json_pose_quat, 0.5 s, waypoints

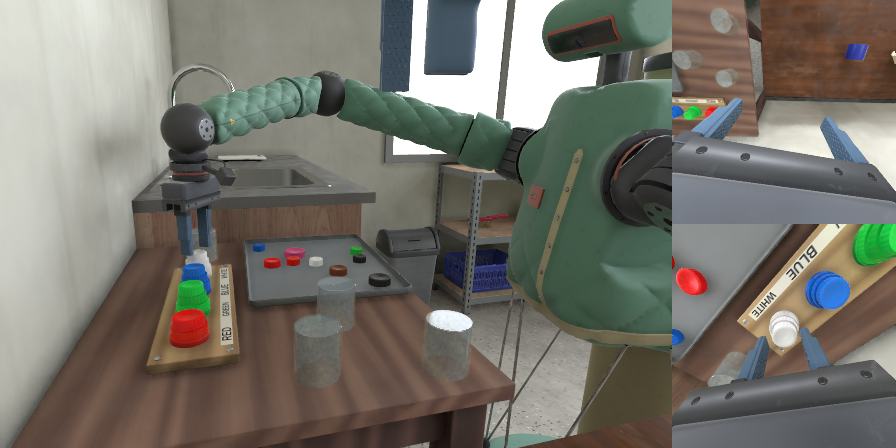R 830 19 76, 0 0 -100, 34 94 0, 45. L 559 522 334, 0 0 -100, 0 100 0, 110. Camera 621 776 301, -7 -97 -24, -100 6 1
{"right": {"position": [0.830, 0.019, 0.076], "rotation": [0.000, 0.174, 0.985, 0.000], "gripper": 0.045}, "left": {"position": [0.559, 0.522, 0.334], "rotation": [0.001, 0.000, -1.000, 0.001], "gripper": 0.110}}

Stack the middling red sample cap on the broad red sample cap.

{"right": {"position": [0.752, -0.029, 0.076], "rotation": [0.001, 0.174, 0.985, 0.001]}, "left": {"position": [0.558, 0.522, 0.334], "rotation": [0.001, 0.000, -1.000, 0.000]}}
